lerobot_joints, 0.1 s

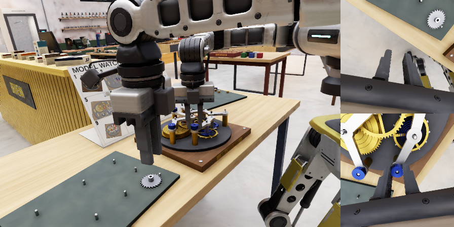R joints 90 12 -92 86 -90 88 -11, 447 3 97, 0 0 -100, -99 11 0, 21. L joints 109 37 -113 70 -72 86 5, 548 265 167, 0 0 -100, -40 -92 0, 22. Torso joints 424. Base. Camera 506 600 363, 1 -93 -36, -100 1 -7
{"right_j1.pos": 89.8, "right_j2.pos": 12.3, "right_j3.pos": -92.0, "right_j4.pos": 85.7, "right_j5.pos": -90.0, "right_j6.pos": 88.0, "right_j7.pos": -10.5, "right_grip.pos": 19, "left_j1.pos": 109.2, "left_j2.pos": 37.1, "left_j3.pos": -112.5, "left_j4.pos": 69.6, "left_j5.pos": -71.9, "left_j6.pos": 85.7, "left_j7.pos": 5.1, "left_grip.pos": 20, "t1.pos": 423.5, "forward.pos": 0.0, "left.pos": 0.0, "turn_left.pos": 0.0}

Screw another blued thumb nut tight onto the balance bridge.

{"right_j1.pos": 89.7, "right_j2.pos": 12.3, "right_j3.pos": -91.9, "right_j4.pos": 85.7, "right_j5.pos": -90.1, "right_j6.pos": 88.1, "right_j7.pos": 17.2, "right_grip.pos": 0, "left_j1.pos": 109.2, "left_j2.pos": 37.1, "left_j3.pos": -112.5, "left_j4.pos": 69.6, "left_j5.pos": -71.9, "left_j6.pos": 85.7, "left_j7.pos": 5.1, "left_grip.pos": 20, "t1.pos": 423.5, "forward.pos": 0.0, "left.pos": 0.0, "turn_left.pos": 0.0}
